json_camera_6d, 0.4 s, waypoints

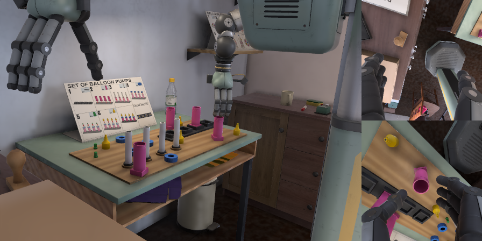R 146 -40 1212, -6 96 26, 9 26 -96, 53, tips 0 -36 145, 23 34 147, 0 35 147, -23 34 146. L -188 -73 518, -5 96 26, 47 -21 86, 126, tips 0 76 145, 23 -74 147, 0 -74 147, -23 -74 147. Base. Camera 398, 5 -96 -26
{"right": {"position": [0.146, -0.040, 1.212], "rotation": [0.994, 0.032, 0.103, 0.091, 0.261, -0.961], "gripper": 0.053, "thumb": [0.000, -0.036, 0.145], "index": [0.023, 0.034, 0.147], "middle": [0.000, 0.035, 0.147], "ring": [-0.023, 0.034, 0.146]}, "left": {"position": [-0.188, -0.073, 0.518], "rotation": [-0.882, -0.162, 0.442, 0.468, -0.210, 0.858], "gripper": 0.126, "thumb": [0.000, 0.076, 0.145], "index": [0.023, -0.074, 0.147], "middle": [0.000, -0.074, 0.147], "ring": [-0.023, -0.074, 0.147]}, "base": [0.000, 0.000, 0.000]}

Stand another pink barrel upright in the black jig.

{"right": {"position": [0.146, -0.011, 1.224], "rotation": [0.994, 0.031, 0.102, 0.091, 0.261, -0.961], "gripper": 0.028, "thumb": [0.000, -0.022, 0.145], "index": [0.023, 0.020, 0.147], "middle": [0.000, 0.021, 0.147], "ring": [-0.023, 0.021, 0.146]}, "left": {"position": [-0.189, -0.073, 0.518], "rotation": [-0.882, -0.163, 0.441, 0.468, -0.210, 0.858], "gripper": 0.126, "thumb": [0.000, 0.076, 0.145], "index": [0.023, -0.074, 0.147], "middle": [0.000, -0.074, 0.147], "ring": [-0.023, -0.074, 0.147]}, "base": [0.000, 0.000, 0.000]}
